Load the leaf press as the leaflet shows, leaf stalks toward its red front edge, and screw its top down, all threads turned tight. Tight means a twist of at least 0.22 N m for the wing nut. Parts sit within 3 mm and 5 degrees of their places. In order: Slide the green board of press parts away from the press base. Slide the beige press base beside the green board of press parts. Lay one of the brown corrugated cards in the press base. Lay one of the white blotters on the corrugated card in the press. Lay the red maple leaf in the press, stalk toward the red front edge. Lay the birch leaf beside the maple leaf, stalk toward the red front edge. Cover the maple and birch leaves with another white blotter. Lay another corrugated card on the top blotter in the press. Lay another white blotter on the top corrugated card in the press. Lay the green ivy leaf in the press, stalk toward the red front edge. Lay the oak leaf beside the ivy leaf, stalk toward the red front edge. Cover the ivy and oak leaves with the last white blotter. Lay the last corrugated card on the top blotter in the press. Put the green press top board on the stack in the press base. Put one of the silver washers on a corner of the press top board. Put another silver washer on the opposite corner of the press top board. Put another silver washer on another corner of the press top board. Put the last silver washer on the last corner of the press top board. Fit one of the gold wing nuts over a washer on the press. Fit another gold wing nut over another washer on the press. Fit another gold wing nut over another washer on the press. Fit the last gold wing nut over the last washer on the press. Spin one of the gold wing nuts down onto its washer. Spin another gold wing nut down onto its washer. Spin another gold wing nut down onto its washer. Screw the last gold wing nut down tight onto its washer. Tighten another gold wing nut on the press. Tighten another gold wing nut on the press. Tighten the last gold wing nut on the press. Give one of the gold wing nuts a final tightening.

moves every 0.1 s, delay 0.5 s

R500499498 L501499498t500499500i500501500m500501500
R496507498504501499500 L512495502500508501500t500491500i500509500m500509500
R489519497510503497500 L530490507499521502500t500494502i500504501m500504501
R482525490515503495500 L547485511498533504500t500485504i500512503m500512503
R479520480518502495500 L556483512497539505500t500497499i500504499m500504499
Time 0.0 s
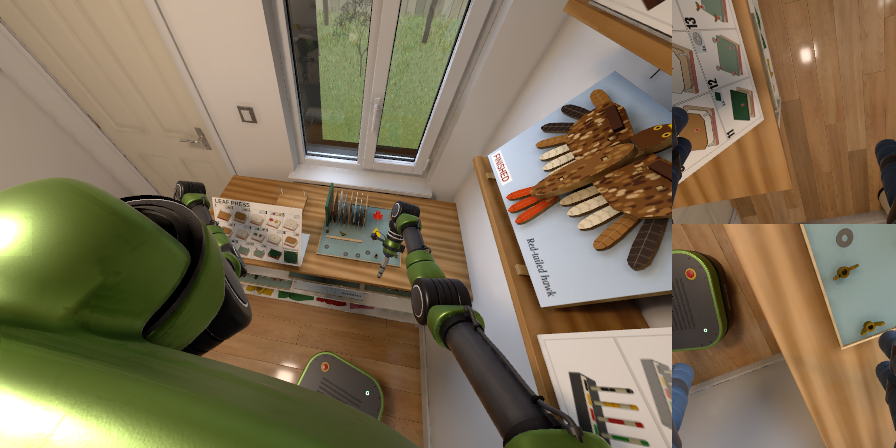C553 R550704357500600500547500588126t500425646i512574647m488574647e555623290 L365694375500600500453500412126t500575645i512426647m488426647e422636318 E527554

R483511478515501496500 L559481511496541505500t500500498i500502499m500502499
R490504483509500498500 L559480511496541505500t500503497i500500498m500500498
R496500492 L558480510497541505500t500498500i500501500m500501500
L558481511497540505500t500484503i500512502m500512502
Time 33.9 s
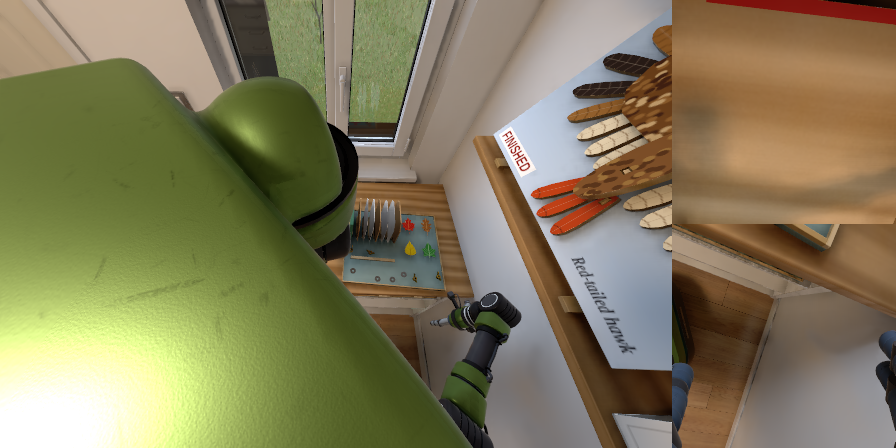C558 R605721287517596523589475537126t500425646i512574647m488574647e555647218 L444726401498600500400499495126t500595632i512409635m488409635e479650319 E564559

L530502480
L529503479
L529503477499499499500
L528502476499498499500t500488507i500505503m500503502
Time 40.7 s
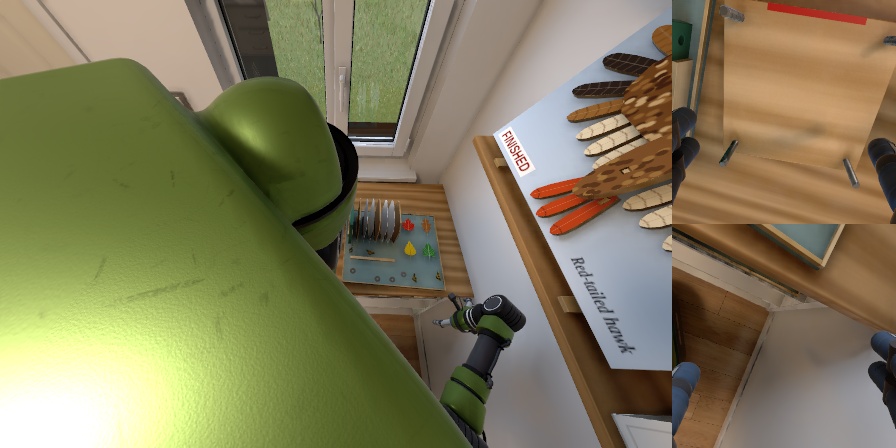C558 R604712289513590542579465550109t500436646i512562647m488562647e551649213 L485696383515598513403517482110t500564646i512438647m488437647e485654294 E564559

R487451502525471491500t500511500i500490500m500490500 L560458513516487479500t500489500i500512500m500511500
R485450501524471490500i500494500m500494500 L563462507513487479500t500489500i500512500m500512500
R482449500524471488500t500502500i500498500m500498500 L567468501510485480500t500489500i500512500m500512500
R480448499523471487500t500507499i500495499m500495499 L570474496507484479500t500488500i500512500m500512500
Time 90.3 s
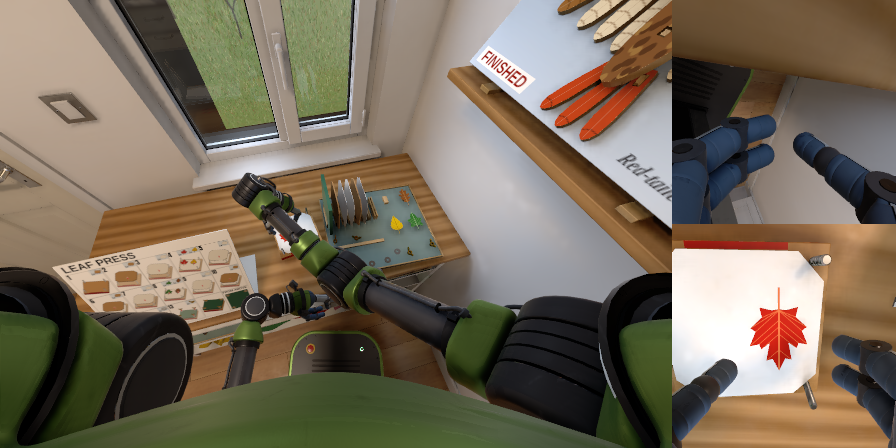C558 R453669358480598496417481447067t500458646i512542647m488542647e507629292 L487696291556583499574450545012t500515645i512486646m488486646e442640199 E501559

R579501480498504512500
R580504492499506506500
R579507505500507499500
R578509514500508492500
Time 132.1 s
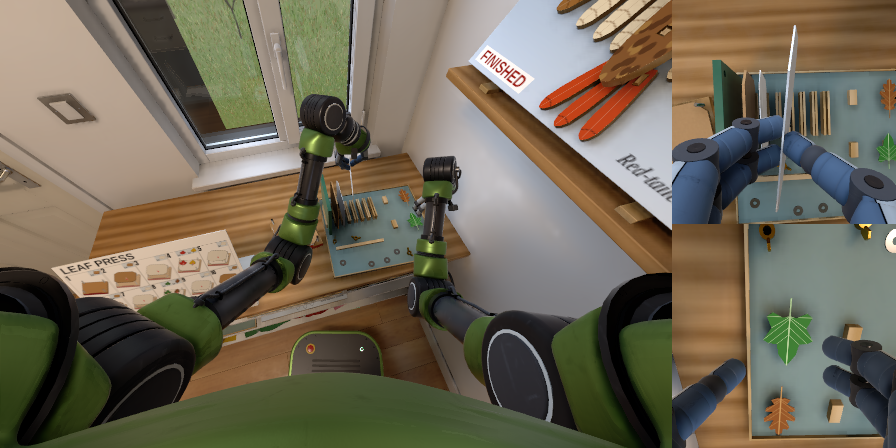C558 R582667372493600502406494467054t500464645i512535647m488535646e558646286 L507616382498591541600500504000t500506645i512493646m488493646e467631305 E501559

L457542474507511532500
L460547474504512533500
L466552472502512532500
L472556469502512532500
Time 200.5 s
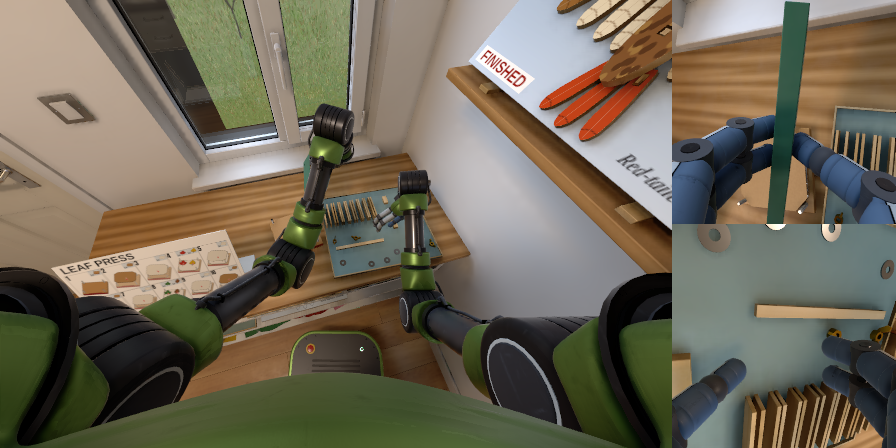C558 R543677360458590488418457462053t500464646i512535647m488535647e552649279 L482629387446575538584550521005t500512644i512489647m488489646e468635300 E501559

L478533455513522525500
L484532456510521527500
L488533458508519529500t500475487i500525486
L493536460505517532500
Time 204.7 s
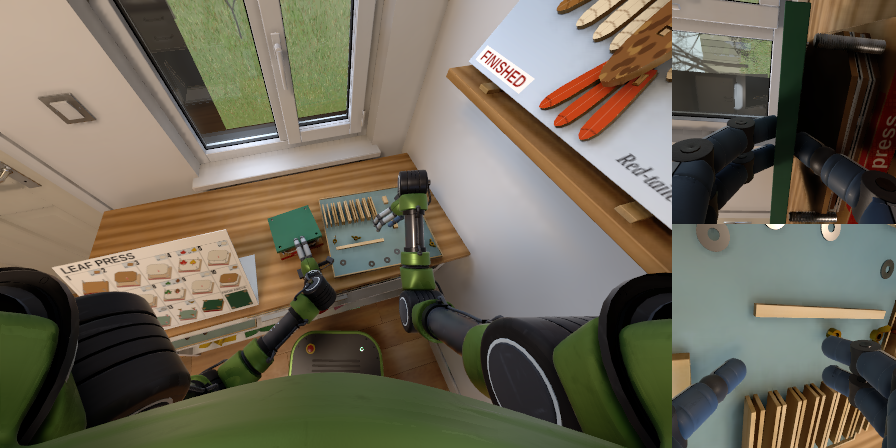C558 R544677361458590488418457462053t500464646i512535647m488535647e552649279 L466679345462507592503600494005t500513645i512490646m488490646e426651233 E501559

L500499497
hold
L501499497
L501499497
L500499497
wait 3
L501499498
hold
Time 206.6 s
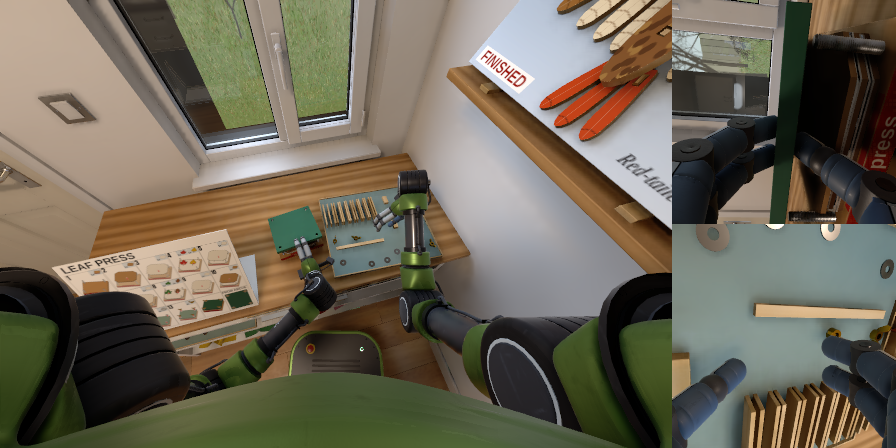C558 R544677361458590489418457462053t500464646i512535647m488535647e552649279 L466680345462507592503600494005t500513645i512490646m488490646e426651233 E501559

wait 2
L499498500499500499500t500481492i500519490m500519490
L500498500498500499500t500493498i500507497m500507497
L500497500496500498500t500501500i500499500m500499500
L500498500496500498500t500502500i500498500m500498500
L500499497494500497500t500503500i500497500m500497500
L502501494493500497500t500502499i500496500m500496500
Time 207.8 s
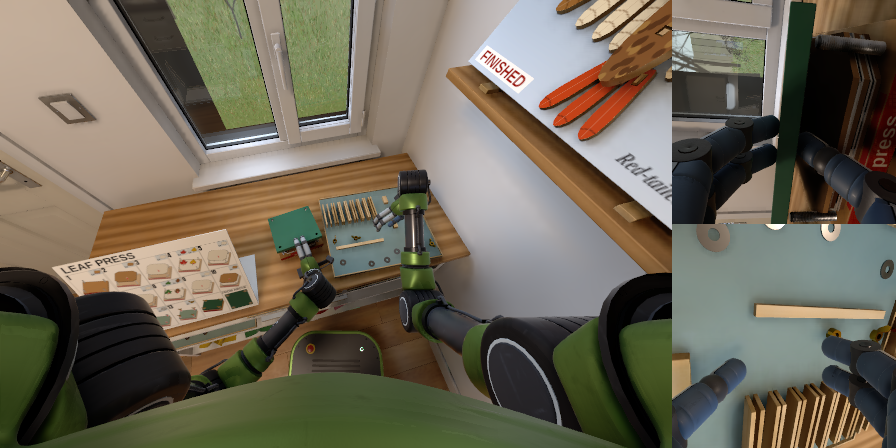C558 R544677361458590489418457462053t500464646i512535647m488535647e552649280 L466679345463513592505599488011t500517646i512488646m488488647e426652233 E501559

L504501490t500498500
L505498487
L507489482
L508481480t500498499i500499500m500499500
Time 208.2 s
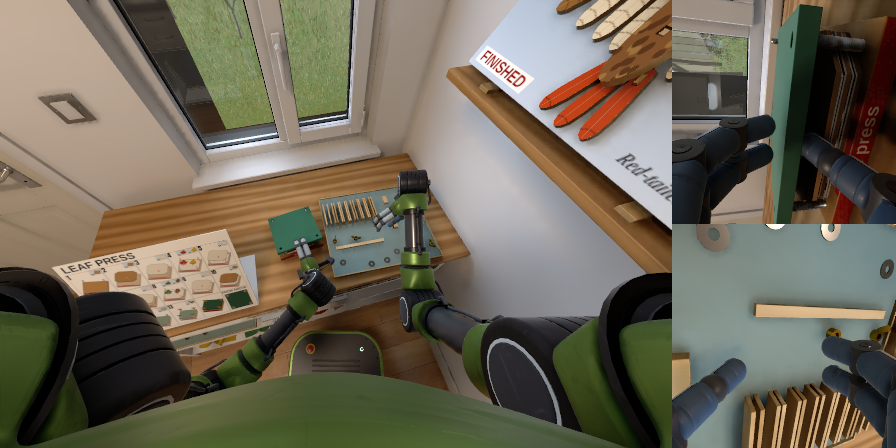C558 R544677361458590489418457462053t500464646i512535647m488535647e552649280 L467681342463524590509597478017t500519645i512485646m488485647e426652233 E501559

L506483484t500499500m500498500
L504489491
Lt500501501i500499500
hold
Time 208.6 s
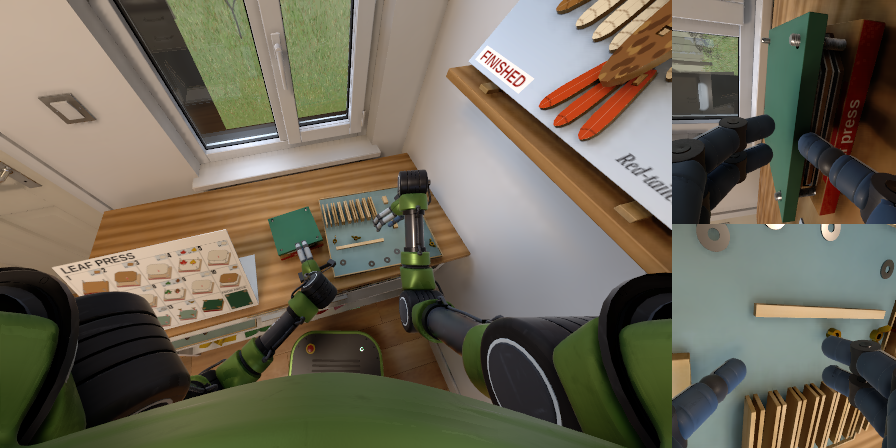C558 R544677361458590489418457462053t500464646i512535647m488535647e552649280 L468680338464525590509597476016t500518645i512485646m488485647e425651233 E501559

L500500499
Li500499500
hold
hold
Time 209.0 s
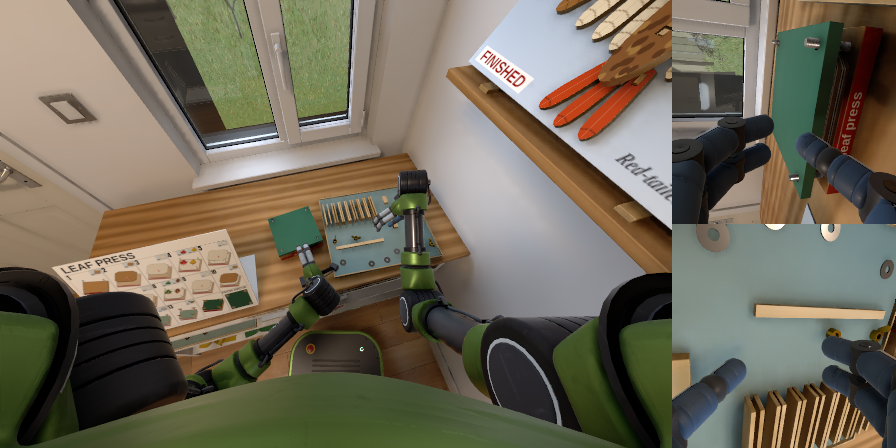C558 R544677361458590489418457462053t500464646i512535647m488535647e552649280 L470676335464525590510597476016t500517645i512484646m488483647e423651234 E501559

Rt500494501i500506501m500506501
Rt500481503i500518503m500519503
Rt500469502i500527502m500529502
Rt500469499i500533498m500529499
Ri500524497m500522498
Rt500488497m500514497
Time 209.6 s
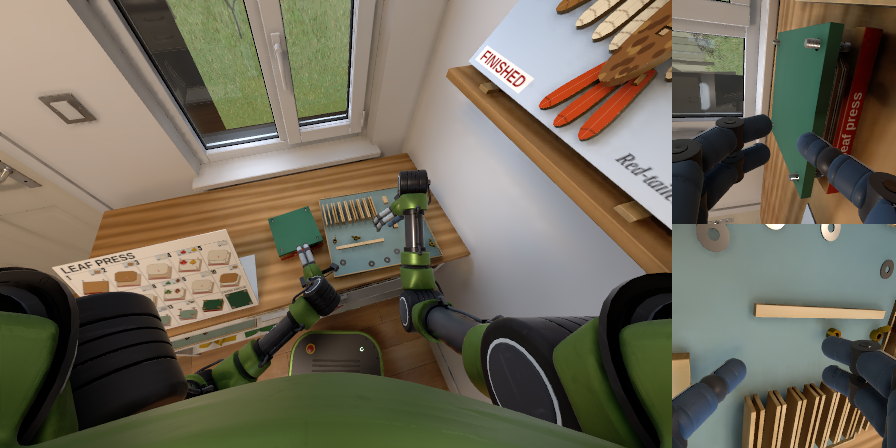C558 R544677361458590489418457462055t500463646i512535647m488535647e552649280 L470676335463525590510597476018t500518646i512483646m488483647e423651233 E501559

hold
hold
R500497475503503496500t500504500i500496500m500497500
R500496452505506492500t500512500i500488500m500488500
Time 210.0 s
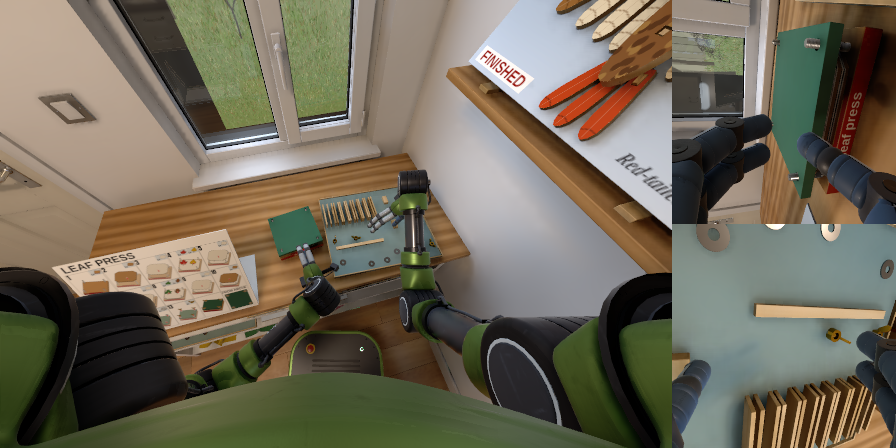C558 R544677361458590489418457462120t500431647i512568648m488567648e552649280 L470676335463525590510597476018t500518646i512483646m488483647e423651233 E501559

R501496431506509489500t500512500
R503497426506510489500t500511499i500490499m500489499
R508504427504511489500t500511499i500490499m500490499
R512512430502511489500t500511500i500489500m500489500
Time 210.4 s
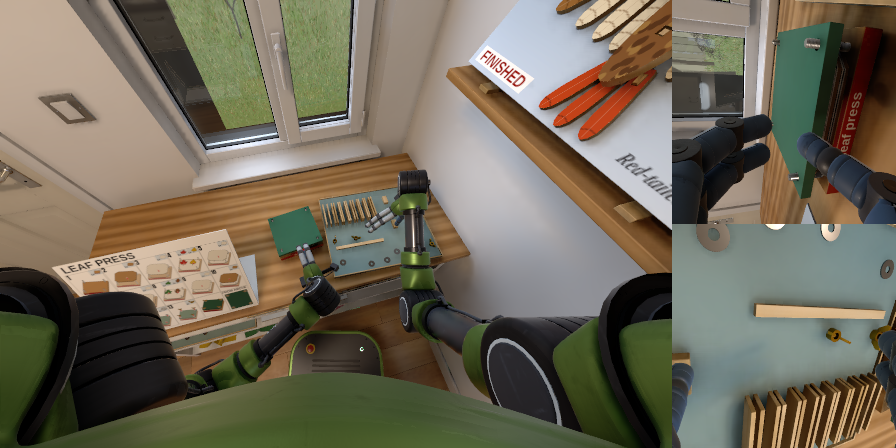C558 R544677358460591490417459463126t500428646i512571647m488572647e552649278 L470676335463525590509597476018t500518646i512483646m488483647e423651233 E501559

R516524435499512491500t500512500i500488500m500488500
R517533440497512493500t500513497i500487498m500487498
R518542445496513495500t500512493i500488494m500488494
R518547449495513496500t500513487i500487488m500487488
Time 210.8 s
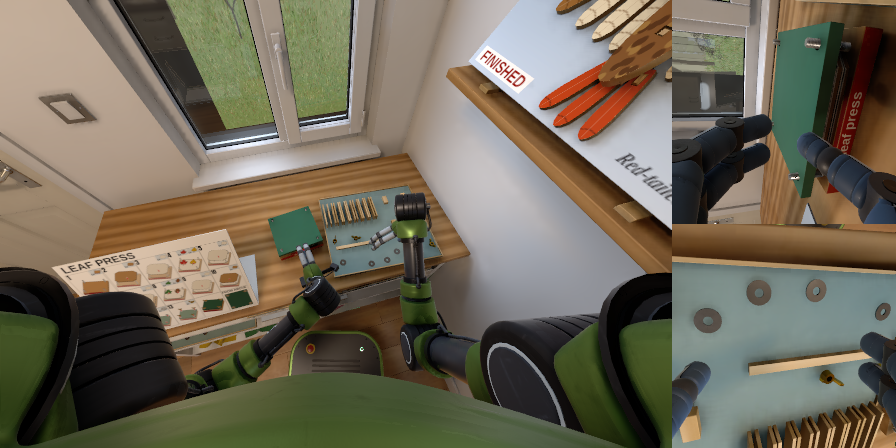C558 R545677335471596501408473471097t500443645i512557646m488556646e552654254 L470676335463525590510597477018t500518646i512483646m488483647e423651234 E501559

R518553456495515496500t500513487i500487486m500488486
R516558463495517496500t500512490i500489489m500489489
R515563470495519495500t500511495i500490494m500490494
R513562476495519495500t500509498i500491498m500490498
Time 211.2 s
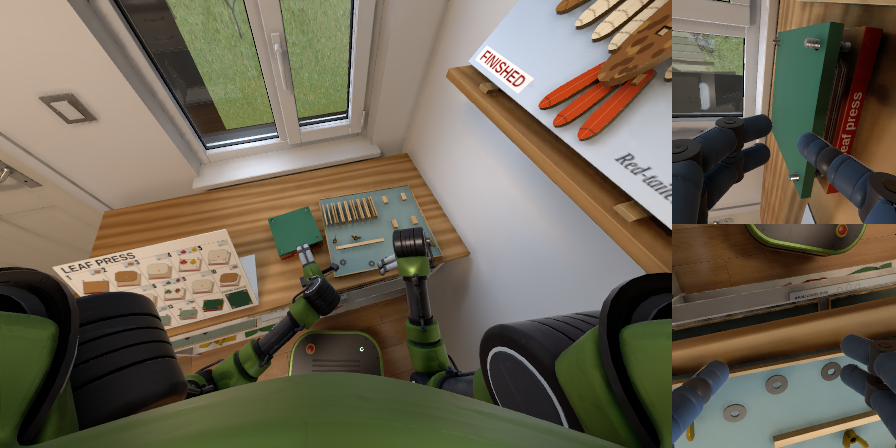C558 R550686317479598502404479484070t500456643i512543645m488543645e554653231 L470676335463525590510597476018t500518646i512483646m488483647e423651234 E501559

R509545484497514496500i500495500m500495500
Rt500505500i500495500m500495500
R501507497t500504500i500495500m500495500
Rt500501500i500499500m500499500
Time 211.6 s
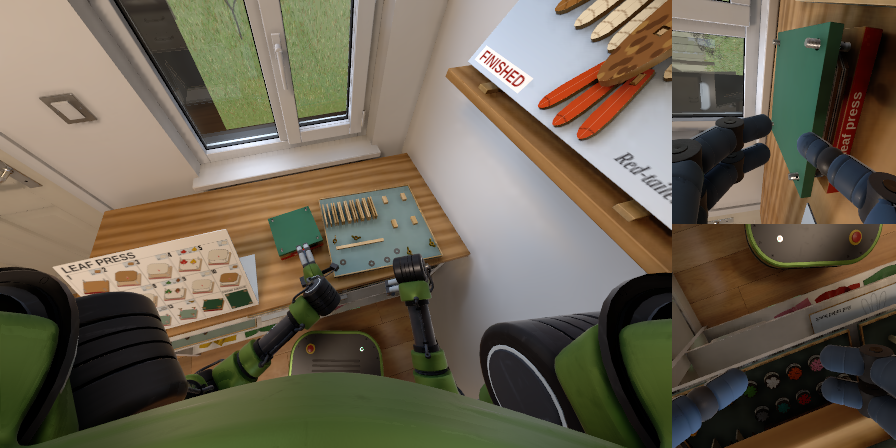C558 R556708303484599499401484506038t500472630i512527631m488527630e555650219 L470676335463525590510597476018t500518646i512483646m488483647e423651234 E501559

Rt500502500i500497500m500497500
Ri500499500m500500501
Ri500498500m500498500
Ri500499500m500499500
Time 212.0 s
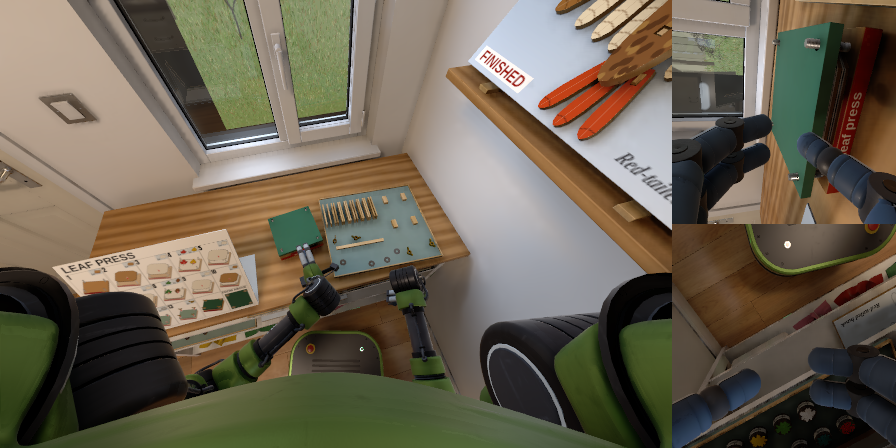C558 R558717300487599499402487516025t500479629i512521630m488521630e555649218 L470676335463525590510597476018t500518646i512483646m488483647e423651234 E501559

R501500500
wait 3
R500499500
R500496500e500497501 L500496499e500497500
R500491500e500492501 L500491499e500491500
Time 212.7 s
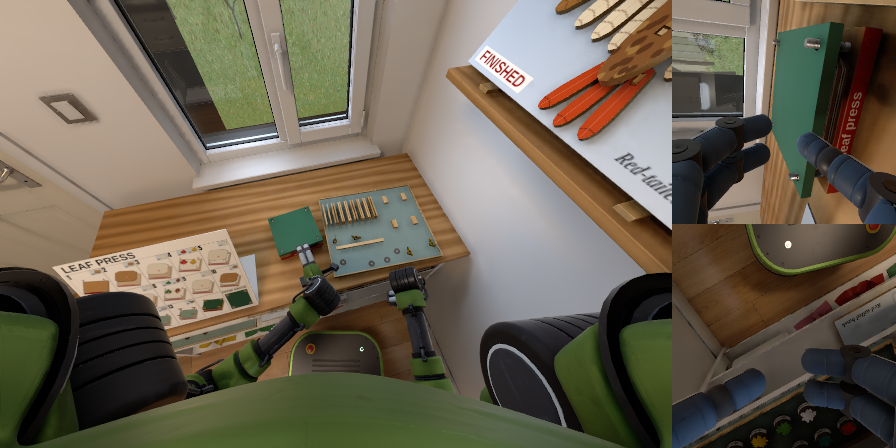C558 R558717300487599499402487516022t500480629i512519630m488519631e555649218 L470676335463525590510597476018t500518646i512483646m488483647e423651234 E501559

R500484500e500484501 L500484499e500484500
R499477500e500478501 L499477500e500478500
R499471499e500474500 L499471500e500474500
R500467499e500473500 L499467500e501473500
R500468499e500473500 L500468499e500473500
R500471500e499473500 L500470499e500473500
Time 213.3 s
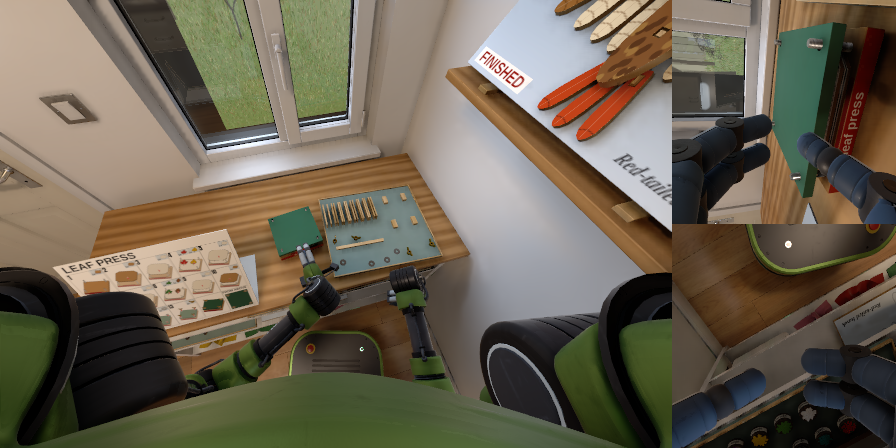C558 R558716300487599499402487516022t500480629i512519630m488519631e555649218 L470676335463525590510597477018t500518646i512483646m488483647e423650234 E501559

R500473500e500473501 L500472499e500473500
R500473500e500473501 L500472500e500473500
R500472500e500473500 L500472500e500473500
R500473499e500473500 L500474500e500473500
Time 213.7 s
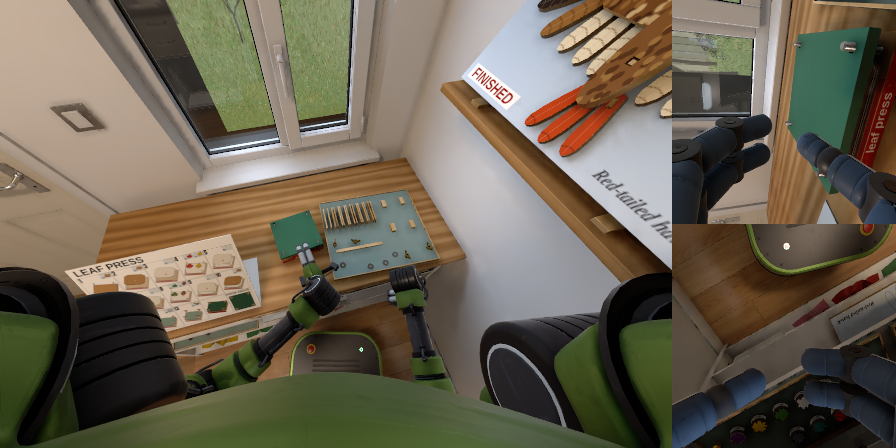C558 R558715300487599499402487516022t500480629i512519630m488519631e555648218 L470675335464525590510597476018t500518646i512483646m488483647e423650234 E501559

R500473499e500473500 L500474499e500473500
R500474499e500473500 L500474499e500473500
R500472500e500473500 L500472499e500473500
R500473500e500473501 L500473499e500473500
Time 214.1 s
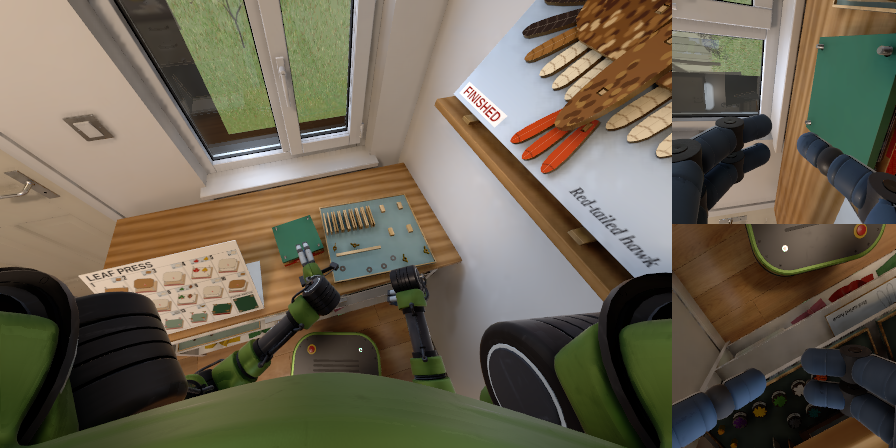C558 R558715300487599499402487516022t500480629i512519630m488519631e555649218 L470674335464525590509597476018t500518646i512483646m488483647e423651234 E501559

R500473500e500473501 L500473499e500473500
R500473499e500473500 L500473499e500473500
R500474499e500473500 L500473500e500473500
R500476499e500473500 L500475500e500473500
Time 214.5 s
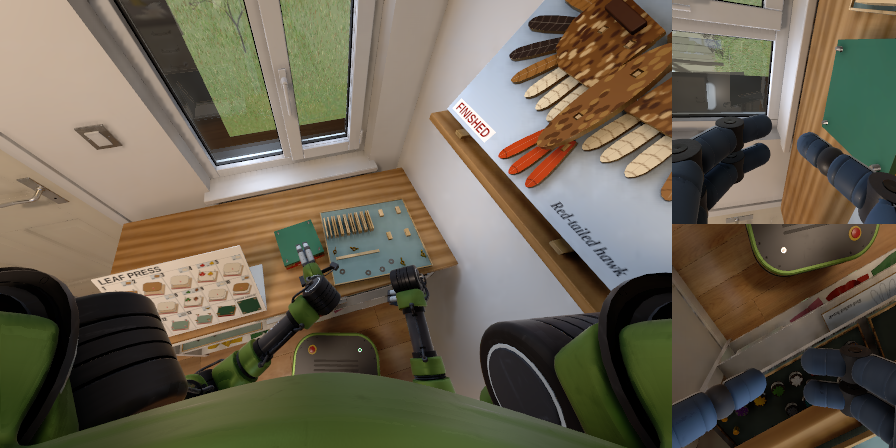C558 R558715300487599499402487516022t500480629i512519630m488519631e555648218 L470674335463525590510597476018t500518646i512483646m488483647e423650234 E501559

R500480500e500474501 L500480500e500474499
R499487500e500482501 L500487499e500481499
hold
R500498499
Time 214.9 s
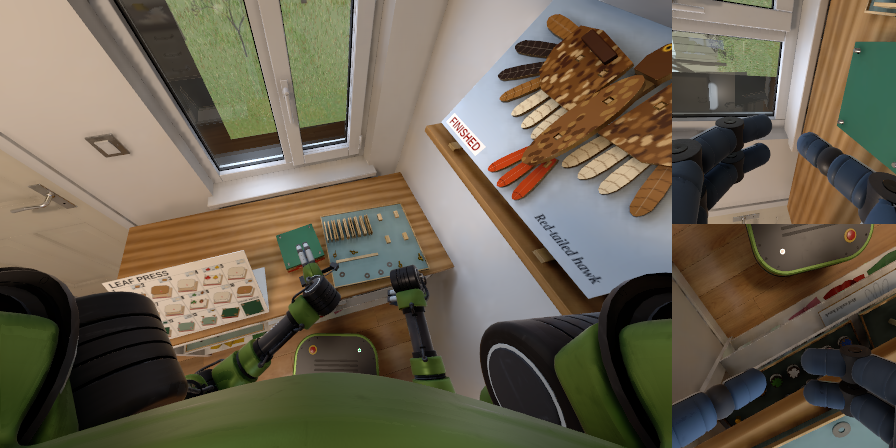C558 R558715300487599499402487516022t500480629i512519630m488519631e555648218 L470674335463525590510597476018t500518646i512483646m488483647e423650234 E501559

hold
hold
hold
hold
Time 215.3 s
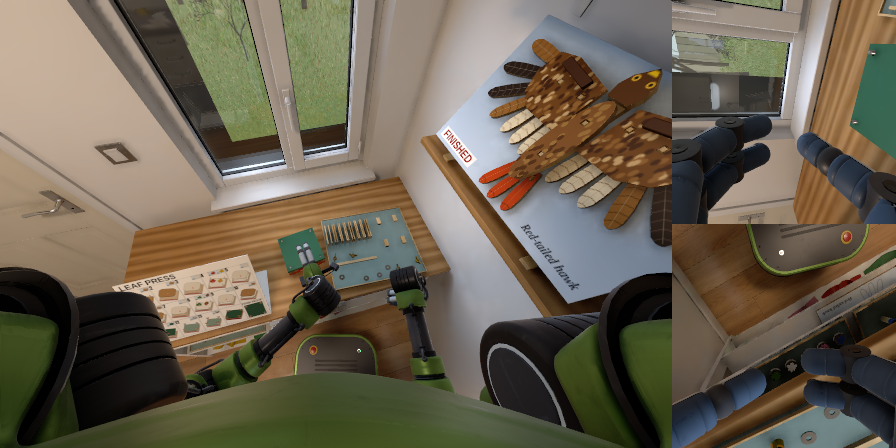C558 R558717300487599499402487515022t500480629i512519630m488519631e555649218 L470676335463525590510597476018t500518646i512483646m488483647e423651234 E501559

B502501509
B505503525
B509505544
B512507558
B514508565
B514508564
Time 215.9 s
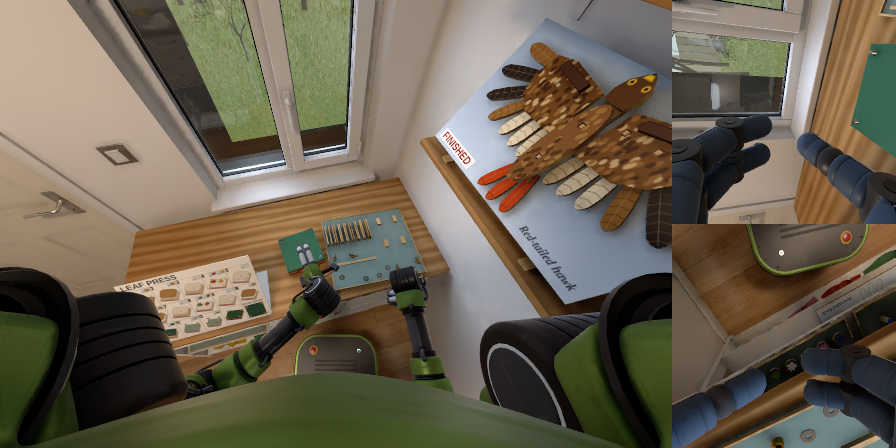C558 R558717300487599499402487516022t500480629i512519630m488519631e554649217 L470676335463525590509597477018t500518646i512483646m488483647e423651235 E501559

B512506556
B509504542
B505502522
R501499497
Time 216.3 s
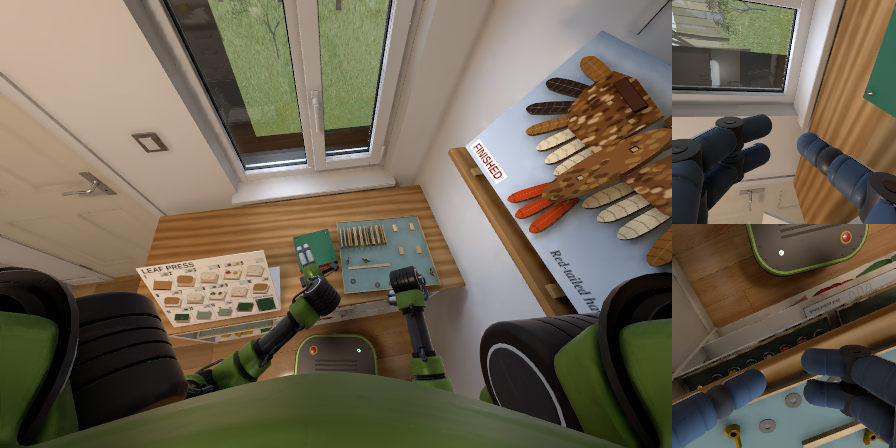C558 R558717300487599499402487516022t500480629i512519630m488519631e554649215 L470676335463525590509597476018t500518646i512483646m488483647e423651235 E501559

hold
hold
hold
hold
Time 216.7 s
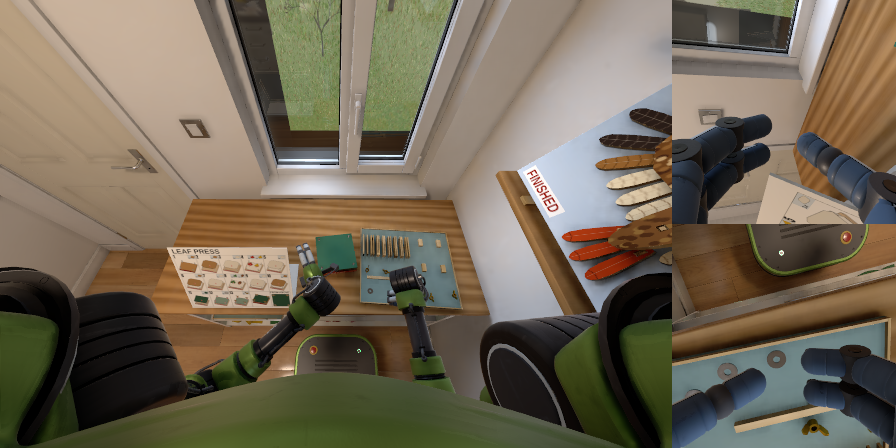C558 R558717299487599499402487516022t500480629i512519630m488519631e555649217 L470676335464526590510597476018t500518646i512483646m488483647e423651233 E501559

hold
E488503
E464510
E437518
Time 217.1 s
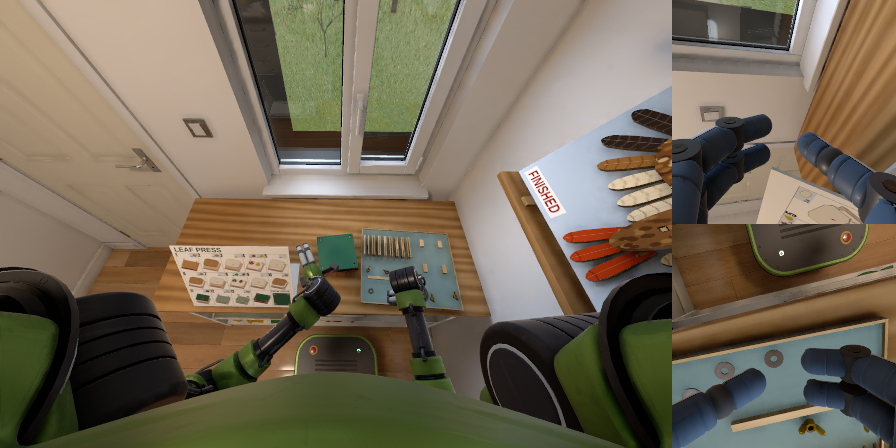C558 R558717300487599499402487516022t500480629i512519630m488519631e554649218 L470676335463525590509597477018t500518646i512483646m488483647e422651234 E501559

E422523
E430521
hold
hold
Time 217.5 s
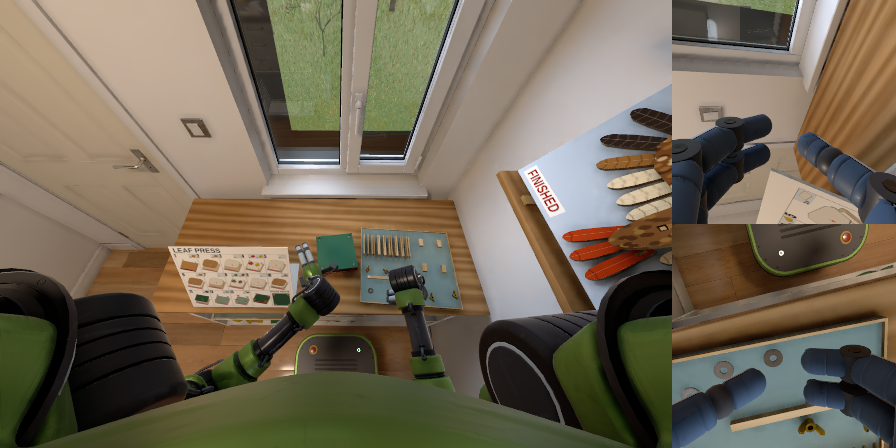C559 R556717302487599498402487512022t500480629i512519630m488519631e555649220 L466676334460525588510597477018t500518646i512483646m488483647e423651231 E498559

hold
hold
hold
hold
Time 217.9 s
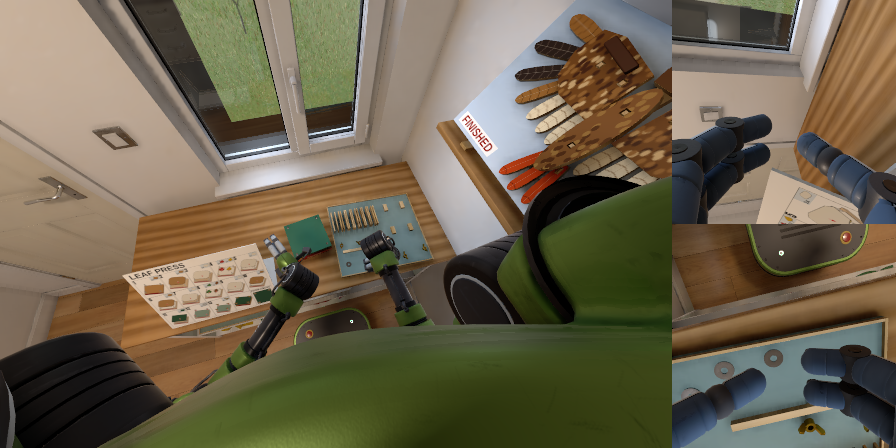C563 R535715318488599495402487483022t500480629i512519630m488519631e558648239 L440675323437525573517597481018t500518646i512483646m488483647e428650212 E482564

hold
R498514509502509495500 L488492482494504493500
R496528519503518490500 L476486466489508488500
R494543525503523487500 L464491453488508491500
R494547522503521488500 L458503453490506499500
R496536514502514492500 L455517456493503508500
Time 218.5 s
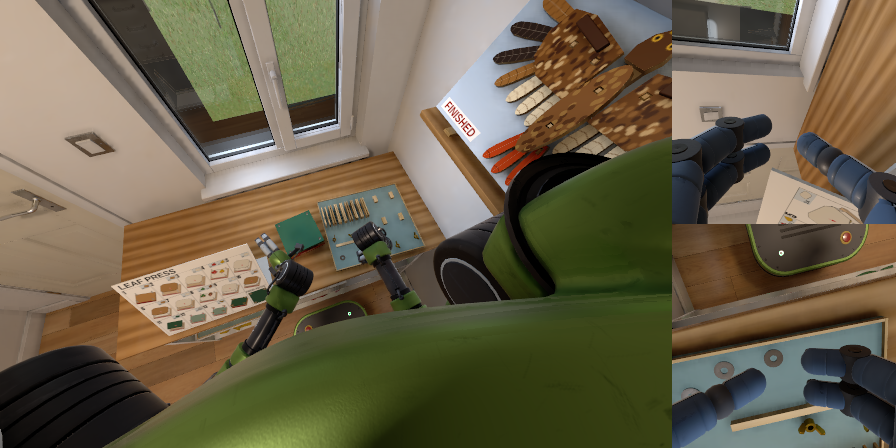C564 R533715319488599494403487481022t500480629i512519630m488519631e558648241 L437675321435526571517597481018t500518646i512483646m488483647e428650210 E480564

L456521460494502512500
L470517471
hold
L496502494500500502500
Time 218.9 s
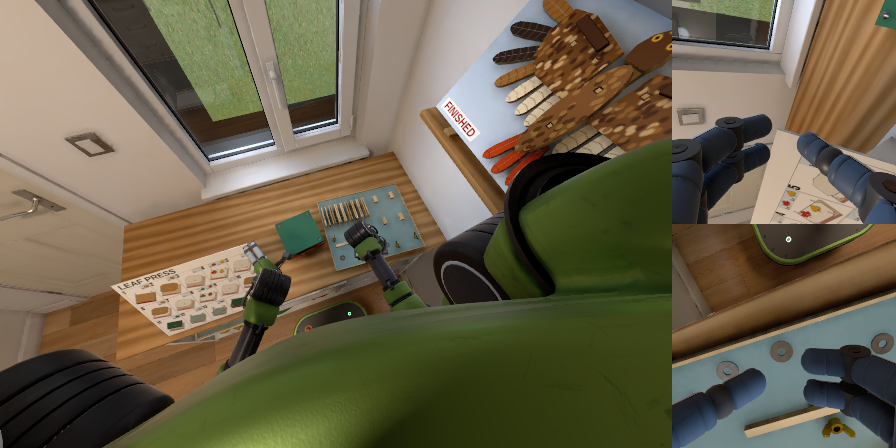C564 R531729327501600499400501504022t500480629i512519630m488519631e554651253 L426673308443540572522592467018t500518646i512483646m488483647e428644194 E480564

hold
hold
hold
R500500500
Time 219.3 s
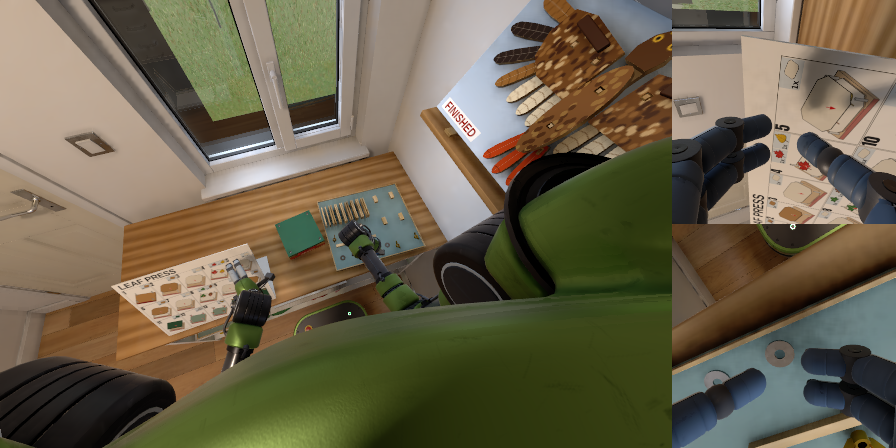C564 R531732328503600500400503508022t500480629i512519630m488519631e552652257 L416678299441537572513592463018t500518646i512483646m488483647e432637181 E480564

R501501500
R502506500
R503512501
R503517500
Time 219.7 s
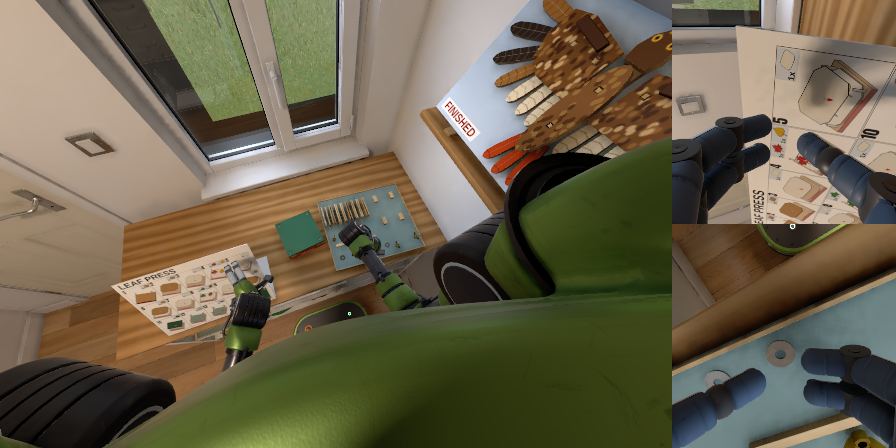C564 R531732327503600500400503508022t500480629i512519630m488519631e552652256 L416679299441537571513592463018t500518646i512483646m488483647e431637181 E480564

R502517500
R501515500
R500511500
hold
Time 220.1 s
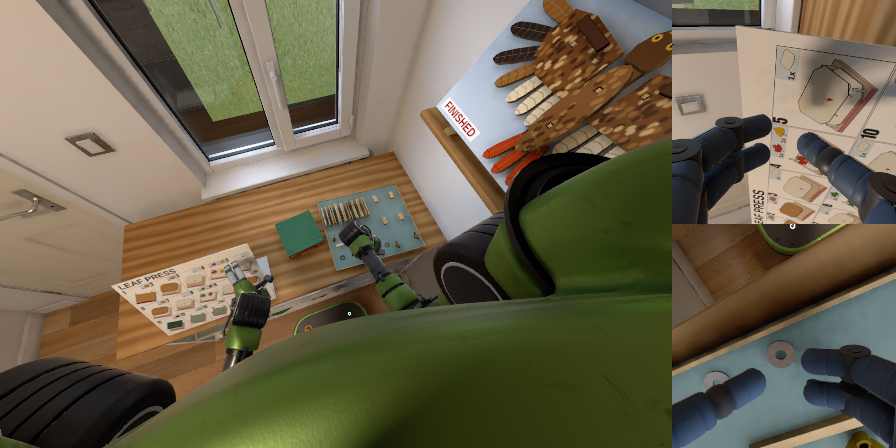C564 R531734328502600500400503508022t500480629i512519630m488519631e551652257 L416679299440537571513592463018t500518646i512483646m488483647e431637181 E480564

R500503499
hold
R500502499500500500500
hold
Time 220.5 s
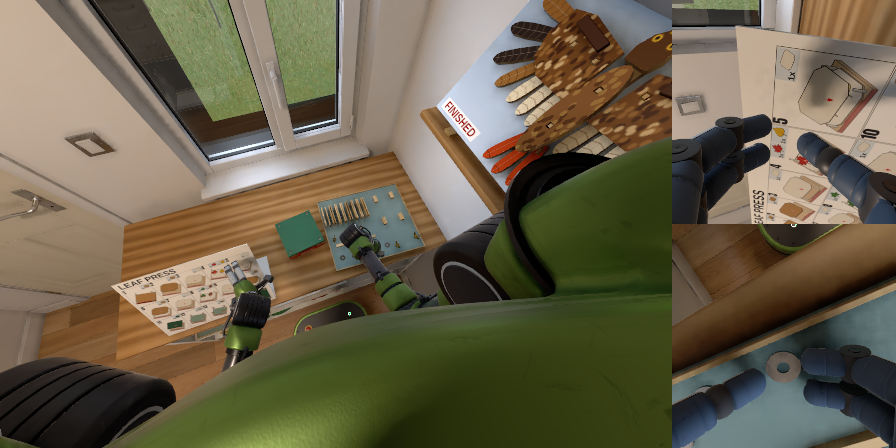C564 R532739328503600500400503508022t500480629i512519630m488519631e550652258 L416679299440537571513592463018t500518646i512483646m488483647e431637181 E480564

hold
Rt500504501i500495500m500495500
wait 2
Rt500504500i500495500m500495500
Rt500504500i500495500m500495500
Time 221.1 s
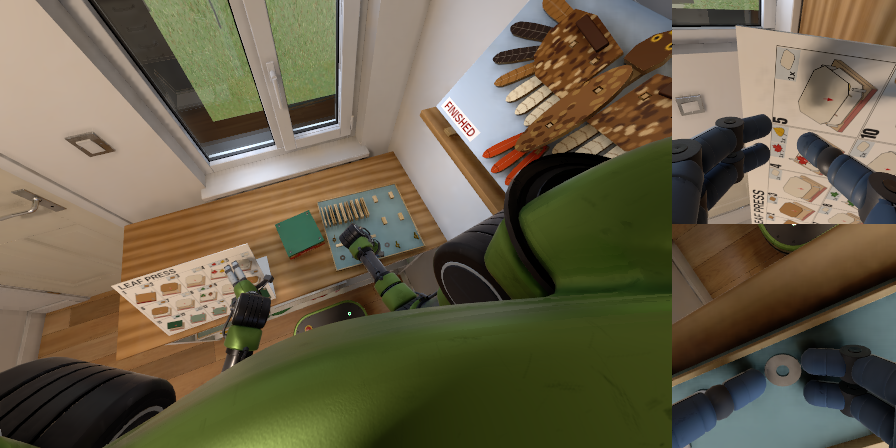C564 R532739328503600500400503508022t500480629i512519630m488519630e550652259 L416679299440537571513592463018t500518646i512483646m488483647e431637181 E480564

Rt500504500i500495500m500495500
Rt500499501i500501500m500495500
R500502499i500501499m500495499
Rm500494499
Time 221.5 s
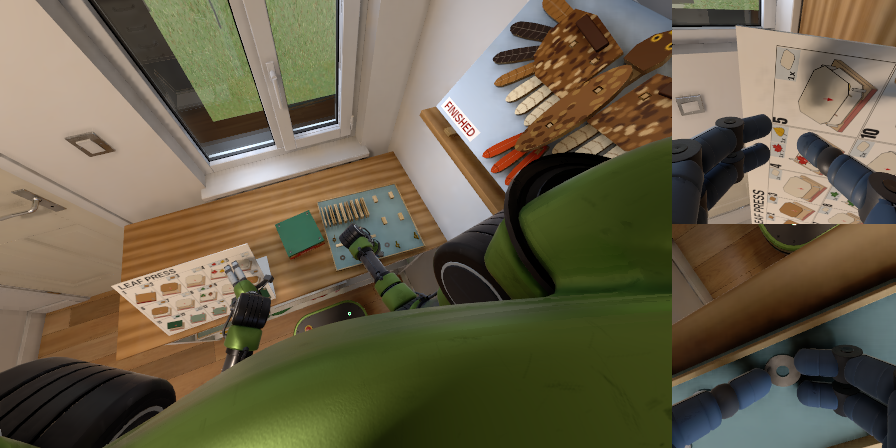C564 R532739328503600500400503508013t500484629i512514630m488514630e550652259 L416679299440537571513592463018t500518646i512483646m488483647e431637181 E480564

Rt500501500i500498500m500499499
Rt500504499i500496499m500499499
hold
Rm500499499
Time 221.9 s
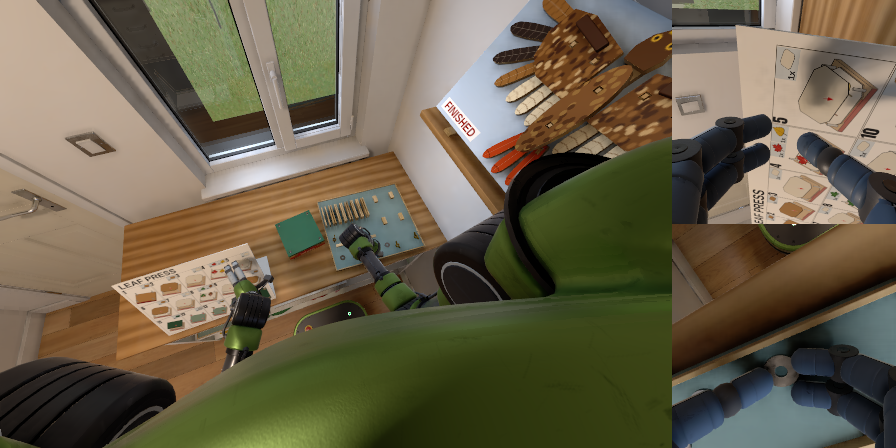C564 R532739328503600500400503508011t500484629i512514631m488510631e550652259 L416679299440537571513592463018t500518646i512483646m488483647e431637181 E480564

hold
hold
R500499499
R500494499
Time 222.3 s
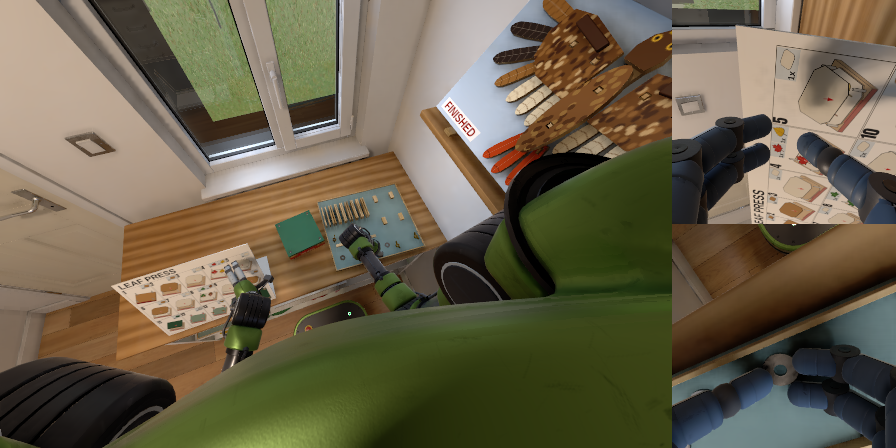C564 R532739328503600500400503508010t500484629i512514631m488509631e550652259 L416679299440537571513592463018t500518646i512483646m488483647e431637181 E480564

R499483500500499500500
R495473503500496500500t500502498m500500499
R480468515498486499500
R463469528496475498500
R447475540494469498500m500500501 L500500500
R439481545493467498500
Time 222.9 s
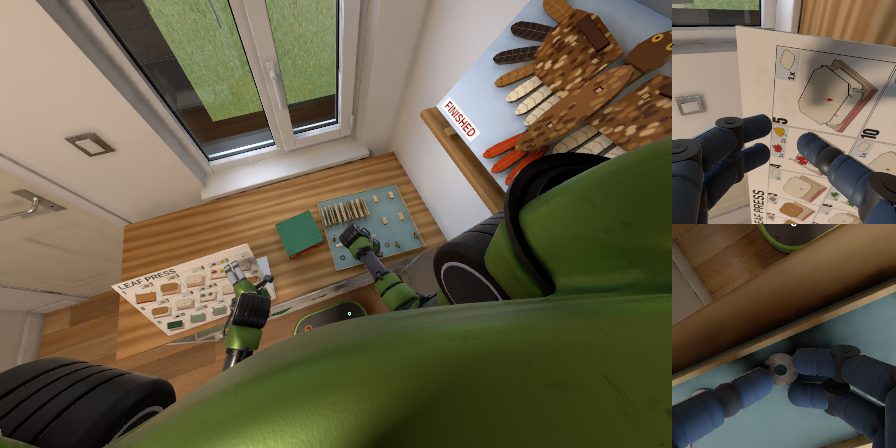C564 R532737328503600500400503508010t500485630i512514631m488509631e551652258 L416679299440537571513592463018t500518646i512483646m488483647e431637181 E480564

R437484549493466500500t500503499m500499500
R438484550493464503500t500502499
R442483548493462506500
R446482544493460509500
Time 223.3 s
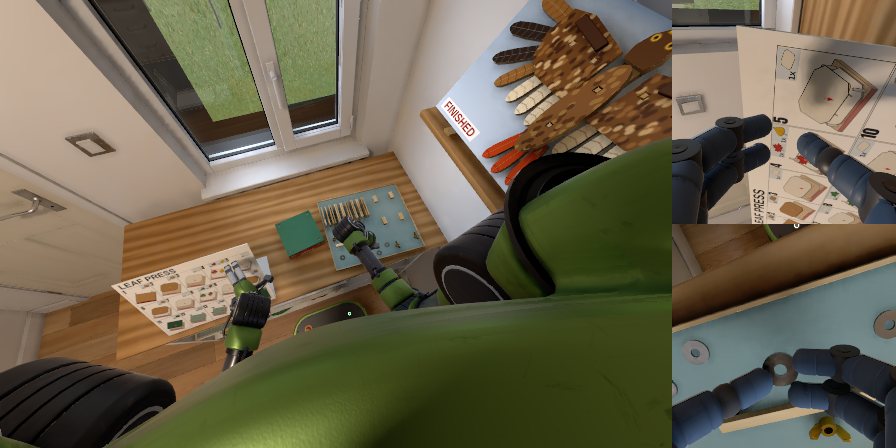C564 R519727337505600496402504481010t500484629i512514631m488509630e548653265 L416678299440537571513592463018t500518646i512483646m488483647e431637181 E480564

R449481538495459510500
R449481532498458511500t500503499i500496498
R444483523502458510500
R437486516505459509500t500504498
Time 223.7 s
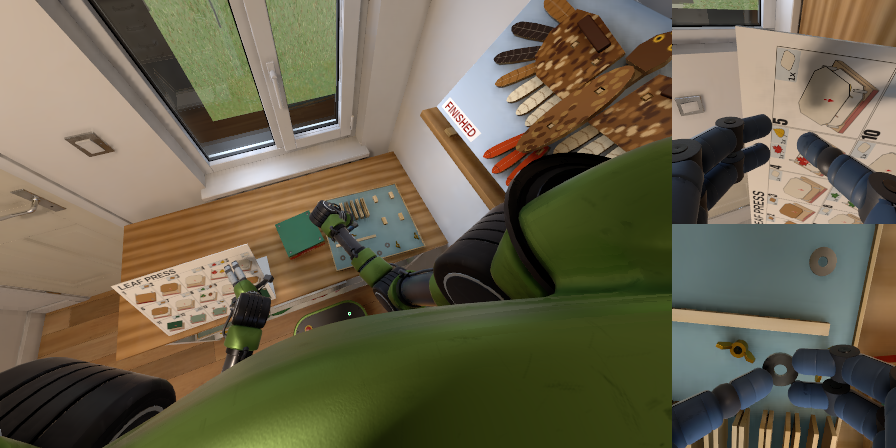C564 R502722351506599490415500447010t500484629i512514631m488509631e536652280 L416679299440537571513592463018t500518646i512483646m488483647e432637180 E480564

R428490506508461507500
R423495499509465505500i500496497
R421502493510469503500
R421509490510472502500
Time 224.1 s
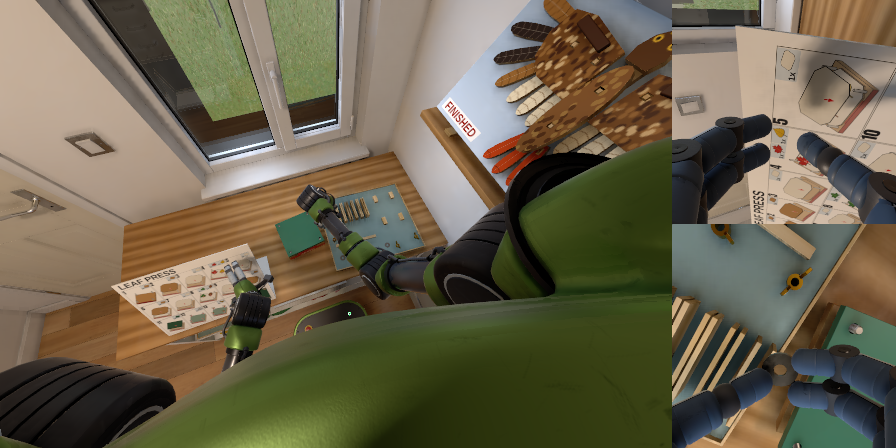C564 R481716364500599488456489411010t500484629i512513631m488509630e529649289 L416679299440537571513592463018t500518646i512483646m488483647e432637180 E480564

R424520487509475501500
R431527485508477500500
R453523488505485500500
R476513492
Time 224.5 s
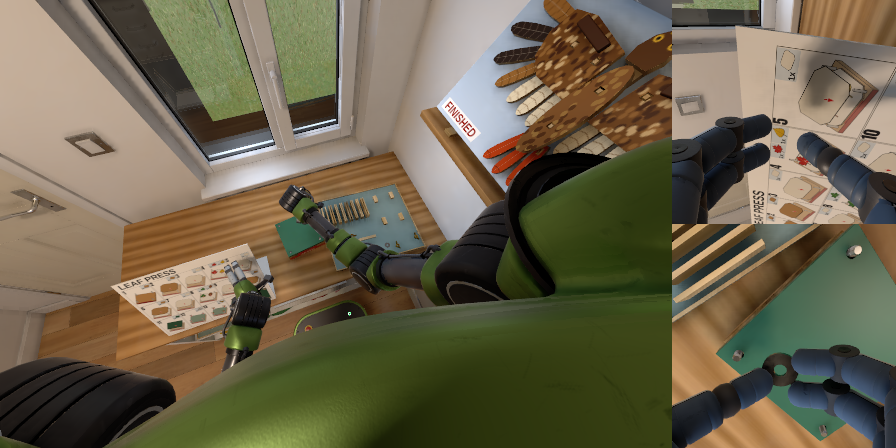C564 R459714366499600496491496401010t500484629i512513630m488509630e520647292 L416679299440537571513592463018t500518646i512483646m488483647e432637181 E480564

hold
R501501498500499501500t500503499i500496498
Rt500502499
R502500499500500501500
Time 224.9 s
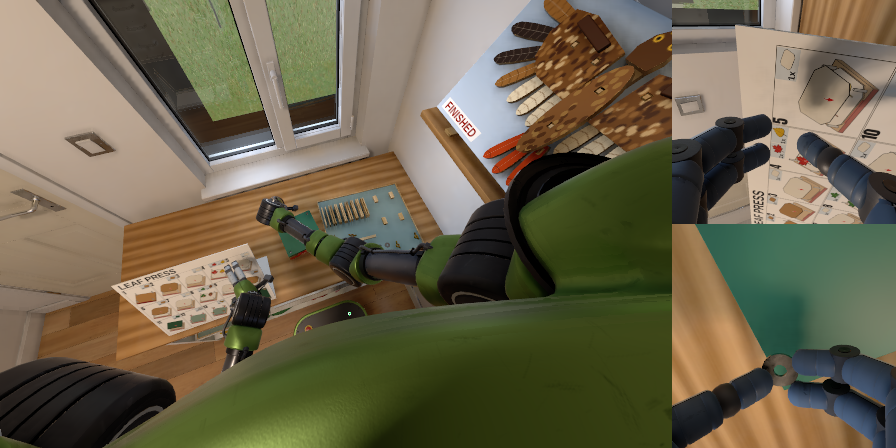C564 R435722362500600505519505402010t500484629i512514630m488509630e507640295 L416679299440537571513592463018t500518646i512483646m488483647e432637181 E480564

Rt500503499
hold
R501499500
hold
